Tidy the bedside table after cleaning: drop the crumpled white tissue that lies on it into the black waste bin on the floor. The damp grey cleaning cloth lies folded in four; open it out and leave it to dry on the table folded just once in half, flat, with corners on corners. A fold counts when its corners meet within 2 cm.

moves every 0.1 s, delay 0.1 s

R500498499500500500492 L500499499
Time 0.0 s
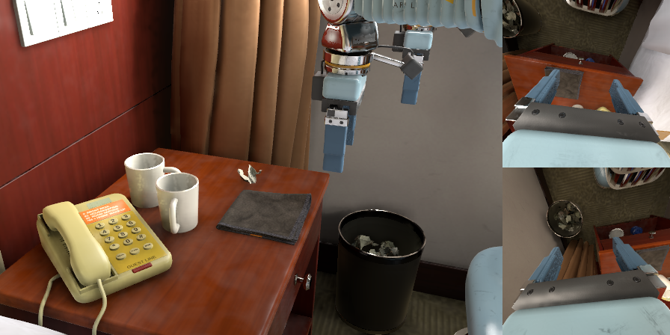C526 R583575492500600500469500405094e659515466 L536577420500600500469500405094e579518353

R493500498500501500500
R481503498500504500500
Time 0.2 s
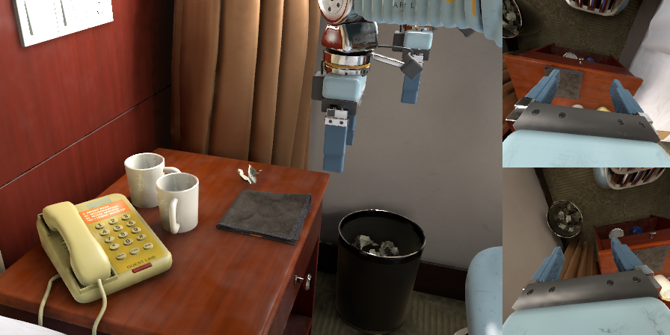C526 R583575492500600500469500405086e659515466 L536577420500600500469500405094e579518353

R467507497500507500500
R455509495500509500500
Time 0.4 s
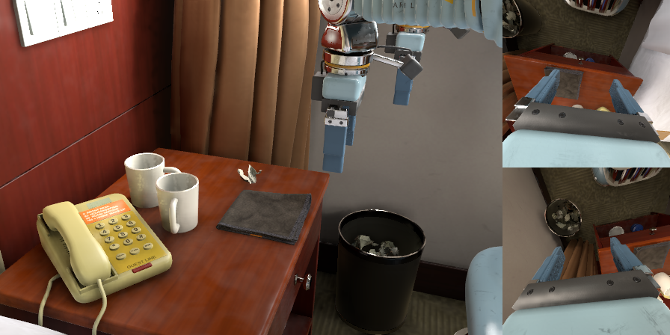C526 R576577491500600500464500407086e652515468 L536577420500600500469500405094e579518353

R449511494501510500500
R446511494501510501500 L501498499
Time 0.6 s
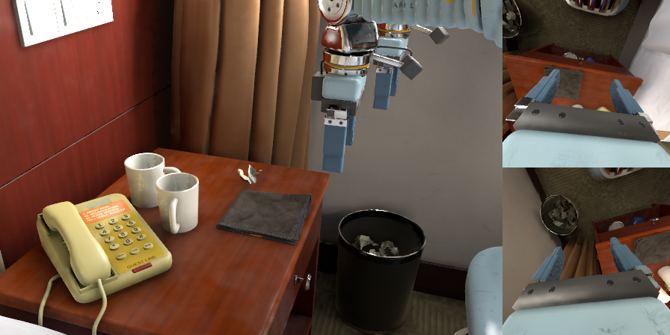C526 R568579490501600500459500409086e648516470 L536577420500600500469500405094e579518353

R447511495500510501500
R447511495500510501500
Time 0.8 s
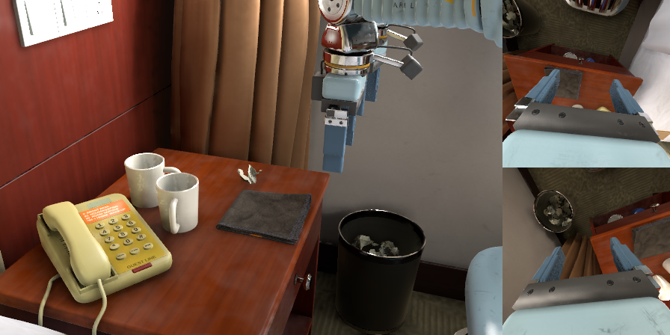C526 R557581489500600500452500412086e637517472 L536577420500600500469500405094e579518353

R446512495500510501500
R446511495501510501500
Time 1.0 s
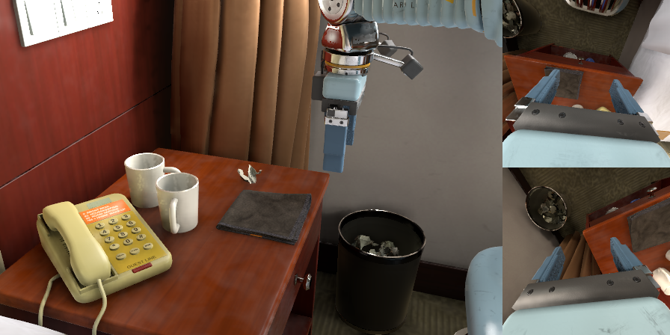C526 R546584488501600500446500416086e627520474 L536577420500600500469500405094e579518353

R446511495501510501500
R445512495501510501500
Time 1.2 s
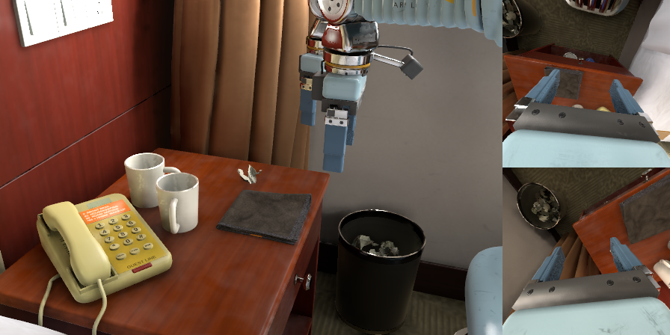C526 R534587487501600500440500420086e616523475 L536577420500600500469500405094e579518353

R446513495500509501500
R447514495500509501500
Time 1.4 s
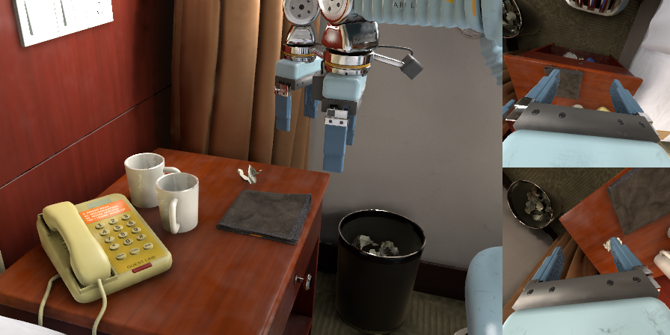C526 R523590486501600500435500424086e605529474 L536577420500600500469500405094e579518353

R451518495501510501500
R457526496501513501500
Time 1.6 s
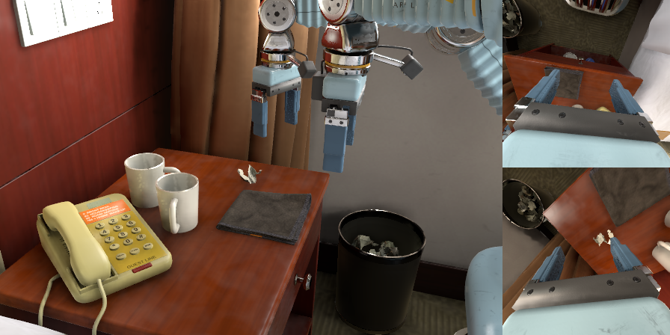C526 R512593485501600499430500429086e594536472 L536577420500600500469500405094e579518353

R472528498501512501500
R487527499500509501500
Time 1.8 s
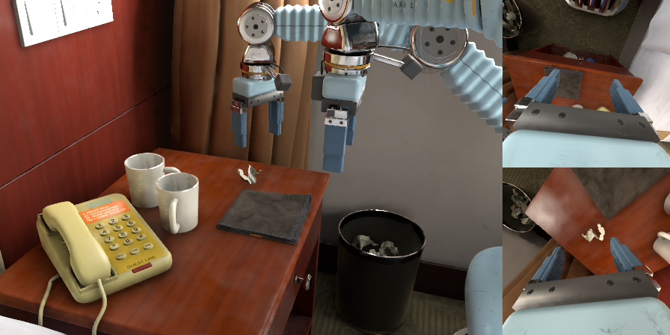C526 R504599484501600500424500436086e584544470 L536577420500600500469500405094e579518353

R497518499
hold
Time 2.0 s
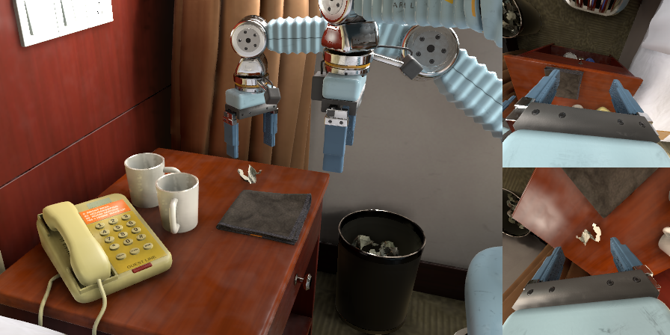C526 R502604484501600500420500440086e581548470 L536577420500600500469500405094e579518353

R501500500
hold
